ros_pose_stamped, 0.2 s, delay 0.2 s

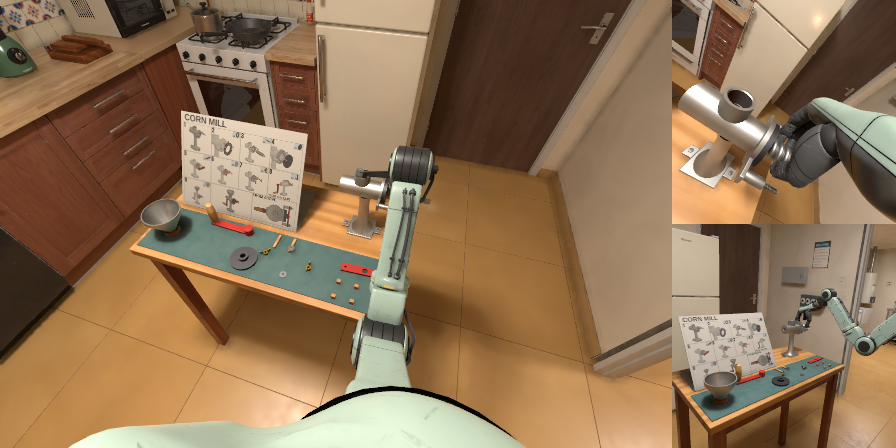R 703 211 173, 14 2 -99, 96 23 14, 31, tips 20 31 149, 30 81 150, 8 81 150, -13 52 68. Base. Head 31 49. Camera 98 41 739, 56 34 -75, 52 -85 0
pose: {position: {x: 0.7029, y: 0.2113, z: 0.1726}, orientation: {x: 0.619, y: 0.783, z: 0.052, w: 0.047}}
gripper: {position: 0.0306}
thumb: {thumb_x: 0.0195, thumb_y: 0.0311, thumb_z: 0.1486}
index: {index_x: 0.0304, index_y: 0.0809, index_z: 0.1497}
middle: {middle_x: 0.0079, middle_y: 0.0809, middle_z: 0.1498}
ring: {ring_x: -0.0133, ring_y: 0.0517, ring_z: 0.0680}
base: {forward: 0.0000, left: 0.0000, turn_left: 0.000}
head: {pan: 0.549, tilt: 0.851}

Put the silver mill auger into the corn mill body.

pose: {position: {x: 0.6998, y: 0.2211, z: 0.1743}, orientation: {x: 0.619, y: 0.783, z: 0.053, w: 0.047}}
gripper: {position: 0.0161}
thumb: {thumb_x: 0.0235, thumb_y: 0.0673, thumb_z: 0.1355}
index: {index_x: 0.0285, index_y: 0.0634, index_z: 0.1444}
middle: {middle_x: 0.0072, middle_y: 0.0635, middle_z: 0.1427}
ring: {ring_x: -0.0133, ring_y: 0.0518, ring_z: 0.0680}
head: {pan: 0.547, tilt: 0.852}
